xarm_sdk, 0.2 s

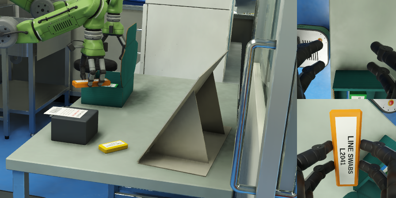R 445 -87 916, 0 0 -100, -64 77 -1, 35, tips 18 -25 146, 18 26 146, -18 26 146, -18 -26 146. L 386 360 920, 0 0 -100, 100 6 0, 71, tips 18 43 146, 18 -43 147, -18 -43 147, -18 43 147. Base. Camera 954 -1628 1342, -19 94 -29, 98 21 6
right.set_servo_cartesian([444.9, -87.3, 915.9, -179.6, 0.1, -140.2])
right.set_gripper_position(238)
right.move_thumb(18.0, -25.3, 146.2)
right.move_index(18.4, 26.1, 146.1)
right.move_middle(-18.4, 25.7, 146.3)
right.move_ring(-18.4, -25.6, 146.1)
left.set_servo_cartesian([385.8, 360.0, 919.8, -179.9, 0.1, 93.5])
left.set_gripper_position(476)
left.move_thumb(18.5, 43.4, 146.4)
left.move_index(18.4, -43.3, 146.6)
left.move_middle(-18.4, -43.4, 146.5)
left.move_ring(-18.4, 42.9, 146.5)
base.move(0.0, 0.0, 0.0)

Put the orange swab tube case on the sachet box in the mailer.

right.set_servo_cartesian([433.7, -40.0, 914.4, -180.3, -0.2, -150.7])
right.set_gripper_position(139)
right.move_thumb(18.0, -17.7, 143.9)
right.move_index(18.4, 14.2, 142.8)
right.move_middle(-18.4, 13.8, 143.0)
right.move_ring(-18.4, -14.2, 142.8)
left.set_servo_cartesian([385.9, 360.1, 919.4, -179.9, 0.0, 93.5])
left.set_gripper_position(479)
left.move_thumb(18.5, 43.5, 146.4)
left.move_index(18.4, -43.6, 146.6)
left.move_middle(-18.4, -43.8, 146.5)
left.move_ring(-18.4, 43.0, 146.5)
base.move(-0.1, -0.1, 0.0)
